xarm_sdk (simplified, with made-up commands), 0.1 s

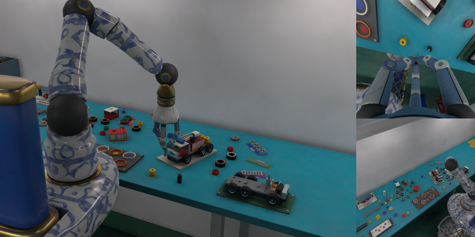R 390 -153 138, 0 1 -100, -35 -94 -1, 6, tips 0 -10 146, 10 6 146, -10 6 146. Base. Camera -778 -595 757, 87 30 -39, 33 -94 2
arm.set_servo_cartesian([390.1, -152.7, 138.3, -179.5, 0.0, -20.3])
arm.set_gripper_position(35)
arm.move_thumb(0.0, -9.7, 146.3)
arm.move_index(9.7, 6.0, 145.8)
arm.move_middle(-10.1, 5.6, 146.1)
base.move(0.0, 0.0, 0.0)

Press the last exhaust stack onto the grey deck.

arm.set_servo_cartesian([387.6, -216.6, 138.1, -179.5, 0.0, -29.3])
arm.set_gripper_position(0)
arm.move_thumb(0.0, -5.3, 144.2)
arm.move_index(4.7, 3.0, 143.8)
arm.move_middle(-4.0, 2.6, 143.1)
base.move(0.0, 0.1, 0.0)
